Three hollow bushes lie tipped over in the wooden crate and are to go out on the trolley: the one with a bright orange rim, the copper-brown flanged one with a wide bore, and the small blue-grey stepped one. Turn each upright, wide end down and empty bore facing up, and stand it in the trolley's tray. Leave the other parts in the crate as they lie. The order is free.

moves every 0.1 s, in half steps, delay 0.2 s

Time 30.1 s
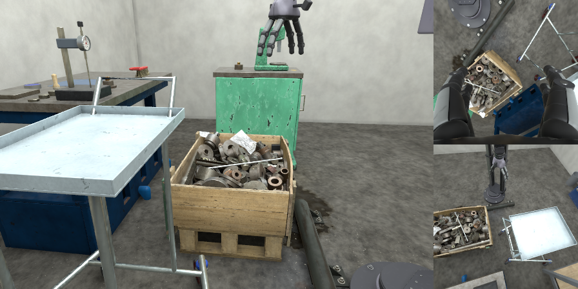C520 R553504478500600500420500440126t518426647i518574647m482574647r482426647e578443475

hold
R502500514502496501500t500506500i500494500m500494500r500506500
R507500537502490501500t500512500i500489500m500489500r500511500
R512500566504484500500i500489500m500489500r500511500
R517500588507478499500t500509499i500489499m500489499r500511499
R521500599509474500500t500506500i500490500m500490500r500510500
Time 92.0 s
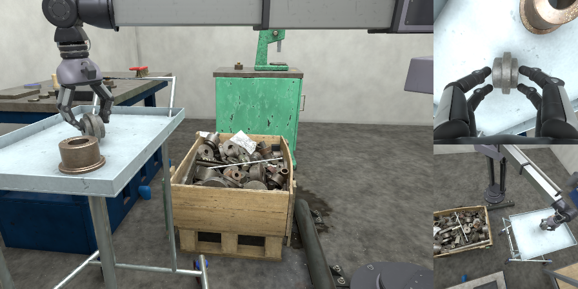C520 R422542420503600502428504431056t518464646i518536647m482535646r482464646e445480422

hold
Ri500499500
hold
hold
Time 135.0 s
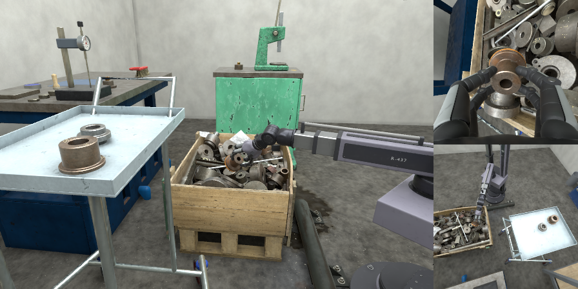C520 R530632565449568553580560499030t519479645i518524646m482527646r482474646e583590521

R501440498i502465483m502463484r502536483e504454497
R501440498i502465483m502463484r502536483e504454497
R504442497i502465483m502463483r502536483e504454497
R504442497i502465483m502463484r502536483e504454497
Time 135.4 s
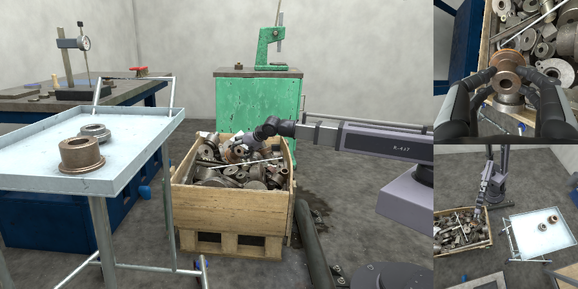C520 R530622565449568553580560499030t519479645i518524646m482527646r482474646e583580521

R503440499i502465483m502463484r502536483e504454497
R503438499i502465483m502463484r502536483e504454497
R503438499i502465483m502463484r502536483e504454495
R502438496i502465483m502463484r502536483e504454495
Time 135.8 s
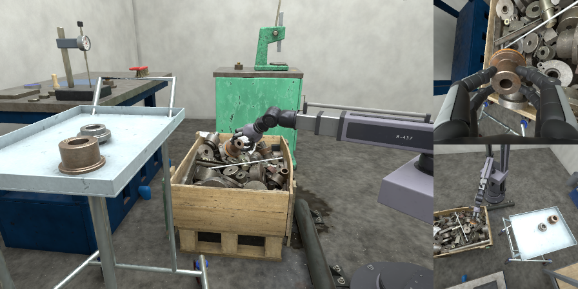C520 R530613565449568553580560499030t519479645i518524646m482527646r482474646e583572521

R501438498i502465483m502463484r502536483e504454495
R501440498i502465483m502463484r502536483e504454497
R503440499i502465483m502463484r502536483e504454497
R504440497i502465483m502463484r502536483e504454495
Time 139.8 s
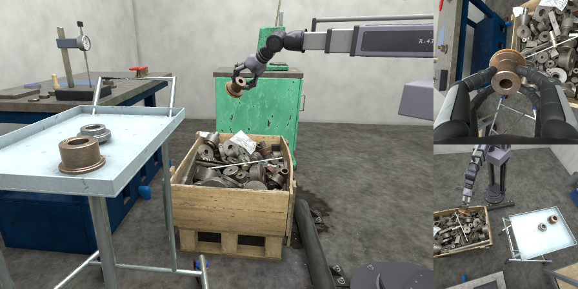C520 R530537565449568553580560499030t519478646i518524646m482528646r482474646e583495521

R504440497i503465482m503463484r503536482e504454497
R502440496i503465482m503463484r503536482e504454497
R502440496i503465482m503463484r503536482e504454495
R503440499i503464482m503463484r503536482e504454497
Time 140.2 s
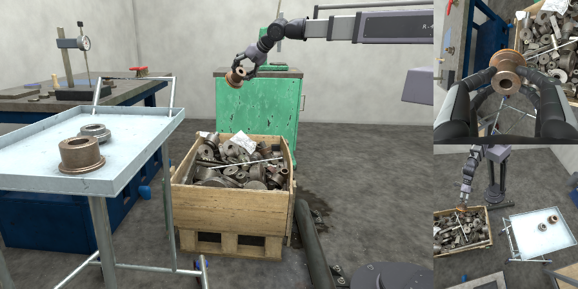C520 R530528565449568553580560499030t519478646i518525646m482528646r482475646e583488521

R503440499i503465482m503463484r503536482e504454497
R504440497i503465482m503463484r503536482e504454497
R502440496i503465482m503463484r503536482e504454495
R504438497i503464482m503463484r503536482e504454495
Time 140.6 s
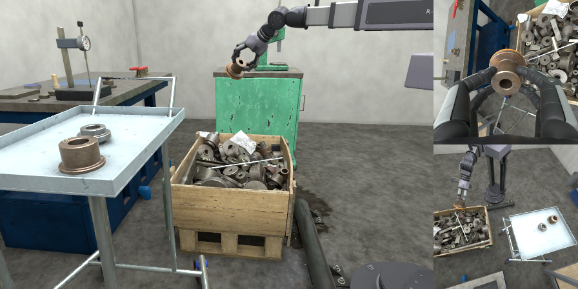C520 R530517565449568553580560499030t519478646i518524646m482528646r482475646e583475521

R504438497i503464482m503463484r503536482e504452495
R504438497i503465482m503463484r503536482e506454496
R504440497i503464482m503463484r503536482e504452497
R504440497i503464482m503463484r503536482e504454497
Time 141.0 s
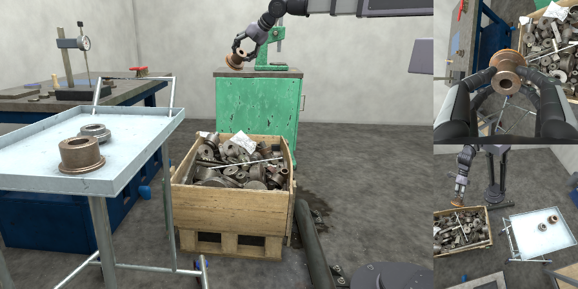C520 R530508565449568553580560499030t519478646i518524646m482528646r482475646e583468521

R504440497i503464482m503463484r503536482e504454497
R503440499i503464482m503463484r503536482e504454497
R503440499i503464482m503463484r503536482e504454497
R504442497i503464482m503463484r503536482e504454497
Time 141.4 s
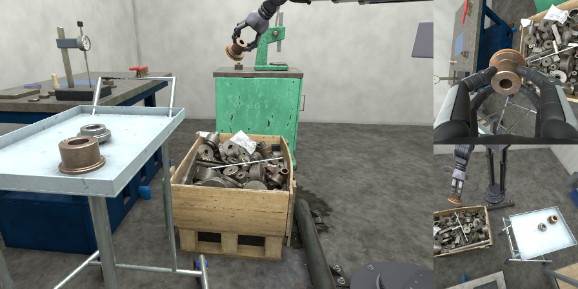C520 R530498565449568553580560499030t519478646i518524646m482528646r482475646e583458521

R502448496i503464482m503463484r503536482e500454500
R502460496i503464482m503463484r503536482e499460502
R503472499i503464482m503463484r503536482e496474503
R505486498i503465482m503463484r503536482
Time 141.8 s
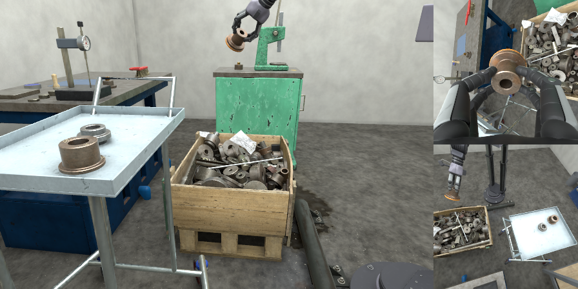C520 R530489565450569552580560498030t519478646i518524646m482528646r482474646e583448521

R504492497i503464482m503463484r503536482
Ri503464482m504463484r503536482
Ri503464482m504463484r503536482
Ri504464482m504463484r504536482
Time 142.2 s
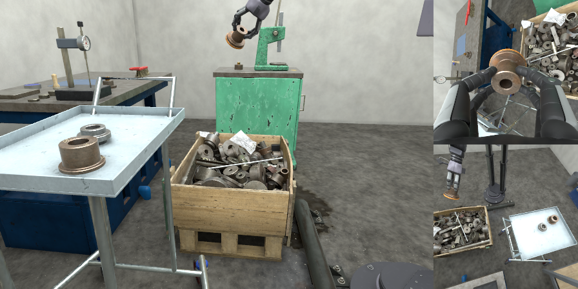C520 R530487565450570552581559498030t519478646i518524646m482528646r482474646e583444521

R502494496i504464482m504463484r504536482
R488496483500498500500i504464482m504463484r504536482
R471502468496496498500i504464482m504463484r504536482
R447508450493492496500i504464482m504463484r504536482
R428512434491490496500i504464482m504463484r504536482
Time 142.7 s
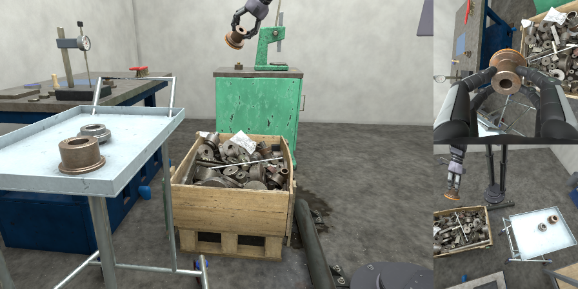C520 R528488564450571551581558498030t519478646i518524646m482528646r482474646e582444521

R421514426490488493500i504464482m504463484r504536482
R422514422490488493500i504464482m504463484r504536482
R424514423490488493500i504464482m504463484r504536482
R423514425490490493500i504464482m504463484r504536482
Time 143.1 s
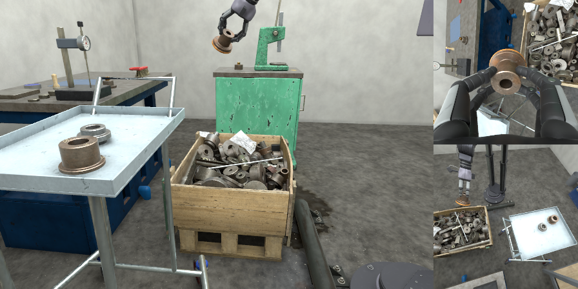C520 R511492548451578540585553500030t519478646i518524646m482527646r482474646e564444513

R422514422489490490500i504464482m504463484r504536482
R424514423489490490500i504464482m504463484r504536482
R425512421489490490500i504464482m504463484r504536482
R427510422489490490500i504464482m504463484r504536482
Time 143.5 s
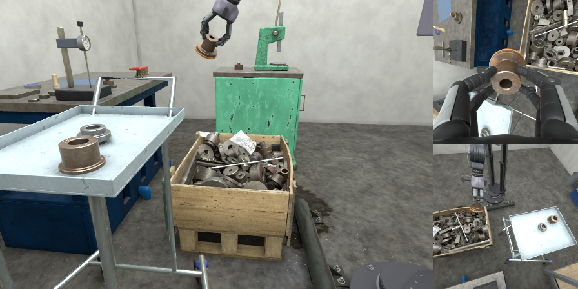C520 R497495534454583532588548502030t519478646i518524646m482527646r482474646e551444508

R426510419487490489500i504464482m504463484r504536482
R426510419487490489500t498520492i504464482m504463484r504537482
R424512418490490488500i504464482m504463484r504537482
R426510419490490488500i504464482m504463484r504537482
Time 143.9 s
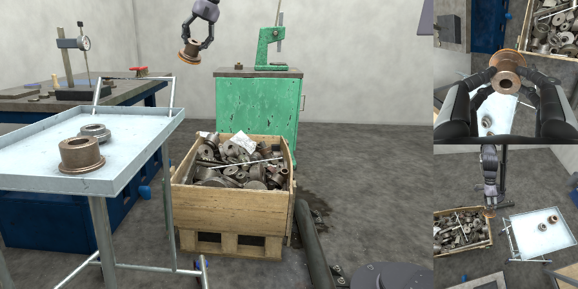C520 R481499518460589521591540504030t519478646i518524646m482527646r482474646e533444500

R426510419488490488500i504464482m504463484r504537482
R426508419488490488500i504464482m504463484r504537482
R426506419488490488500i504464482m504463484r504537482
R425506417489490486500i504464482m504463484r504537482e395506455
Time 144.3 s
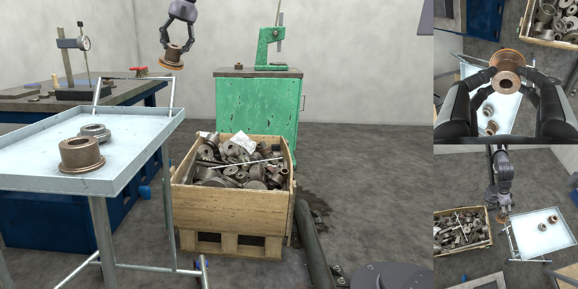C520 R465502501468594511595532508030t519478646i518524646m482527646r482474646e512444491

R426506415489490486500i504465482m504463484r504537482e393506454
R429504418489490486500i504465482m504463484r504537482e395508455
R427502417489490486500i504465482m504463484r504537482e392506456
R426500419489490486500i504465482m504463484r504537482e387506454
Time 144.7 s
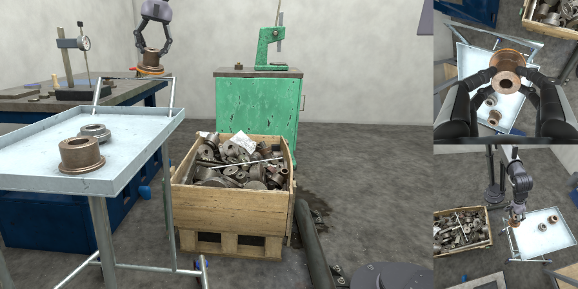C520 R449504483478597502597522512030t519478646i518524646m482527646r482474646e491444481

R427500417490490484500i504465483m504463485r504537482e387508454
R428498420490490484500i504465483m504463485r504537482e387508454
R437496429489492486500i504465482m504463484r504537482e399508460
R450496447492494489500i504465482m504463484r504537482e421508470
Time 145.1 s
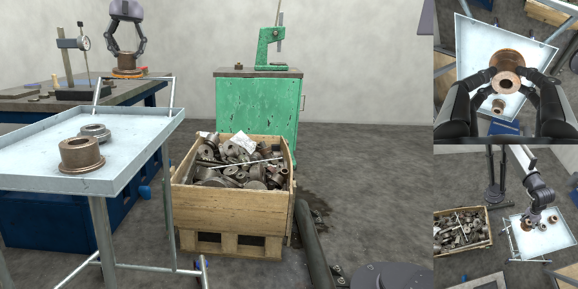C520 R432505464491599492598510519030t519478646i518524646m482527646r482474646e463443468

R473496469496496494500i504465482m504463484r504537482e452508483
Ri504465483m504463484r504537482e480508495
Ri504465483m504463484r504537482e496508505
Ri504465483m504463484r504537482e499508506
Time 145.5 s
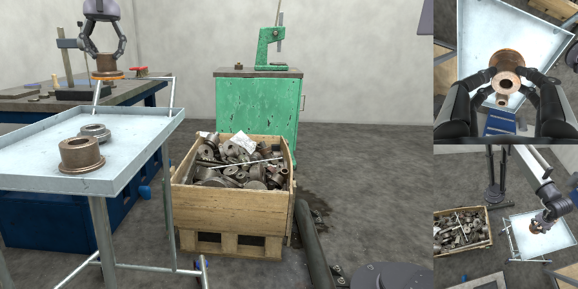C520 R425505456497599488597506522030t519478646i518524646m482527646r482474646e452444463

R502496501498500499500i504465482m504463484r504537482e497508505
Ri504465483m504463484r504537482e496508505
Ri504465483m504463484r504537482e498508504
R504500502i504465483m504463484r504537482e501514507
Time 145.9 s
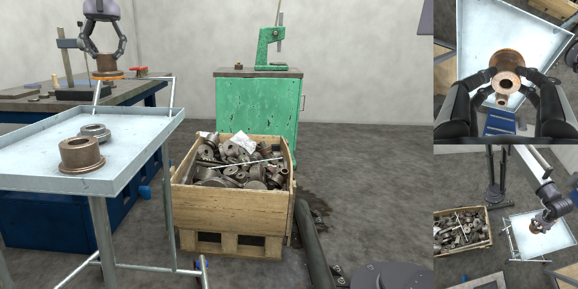C520 R425505456497599488597506522030t519478646i518524646m482527646r482474646e452444463

R504512500i504465483m504463484r504537482e501524507
R503526499i504465483m504463484r504537482e499532502
R503540499i504465483m504463484r504537482e498540499
R502546501i504465483m505463484r504537482e497546501
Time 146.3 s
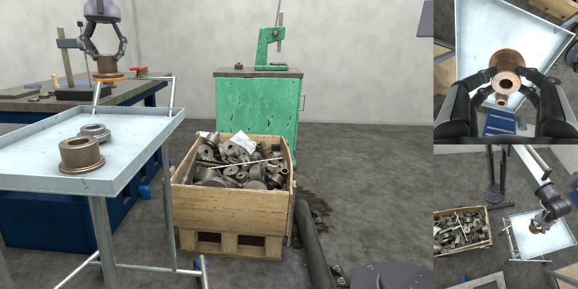C520 R425507456497599487597506522030t519478646i518524646m482527646r482474646e452445463

R502546501498500499500i504465483m505463484r504537482e499548502
R502546501i504465483m505463484r504537482e499546502
R502548501i504465483m505463484r504537482e500546500
R504548502i505465483m505463484r504537482e501546498
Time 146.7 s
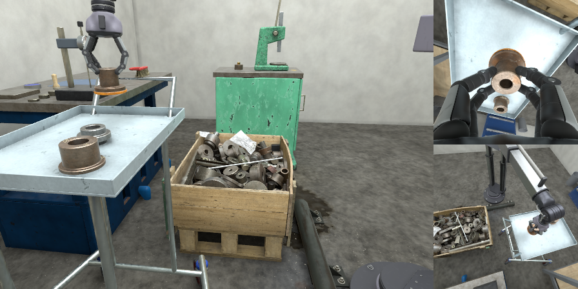C520 R425517456498599487597505522030t519478646i518524646m482527646r482474646e452454463

R504546500i505465483m505463484r504537482e503546499
R503546499i505465483m505463484r505537482e503546499
R502550501i505465483m505463484r505537482e501548498
R502548501i505465483m505463484r505537482e500546500
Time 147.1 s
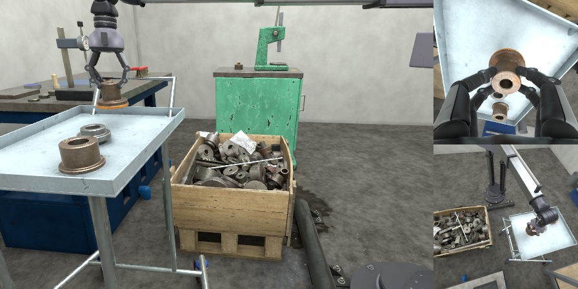C520 R425526456498599487597505522030t519478646i518524646m482527646r482474646e452464463

R502548501i505465483m505463484r505537482e500546500
R503544499i505465483m505463484r505537482e502546501
R502536501t498520492i505465483m505463484r505537482e503548504
R504522502i505465483m505463484r505537482e502534505
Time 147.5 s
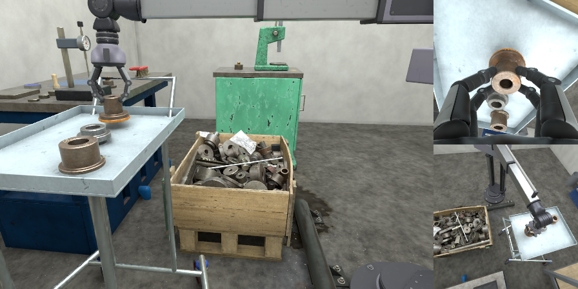C520 R425538456498599487597505522030t519478646i518524646m482527646r482474646e452476463

Ri505465483m505463484r505537482e500516500
Ri505465483m505463484r505537482
Ri505465483m505463484r505537482
Ri505465483m505463484r505537482
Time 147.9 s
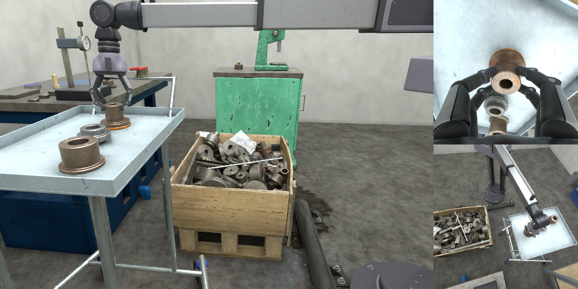C520 R425541456498599487597505522030t519478646i518524646m482527646r482474646e452480464

Ri505465483m505463484r505537482
Ri505465483m505463484r505537482e501508498
R502498501i505465483m505463484r505537482e501510503
R502500501i505465483m505463484r505537482e501512503
Ri505465483m505463484r505537482e501512498
Ri505465483m505463484r505537482e501510498
Ri505465483m505463484r505537482e503508499
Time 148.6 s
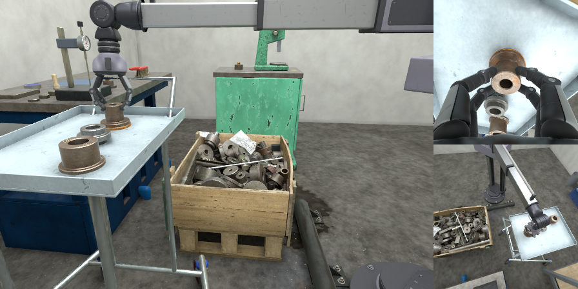C520 R425541456498599487597505522030t519478646i518524646m482527646r482474646e452480464

Ri505465483m505463484r505537482e503508499
Ri505465483m505463484r505537482e503508499
Ri505465483m505463484r505537482e503508499
Ri505465483m505463484r505537482e503508499
R502508501t499515495i503473489m503471490r503529488e503508499
Rt499505498i501490497m501490497r501511497
R502506501t500499500i500501500m500501500r500500501
Rr500500501
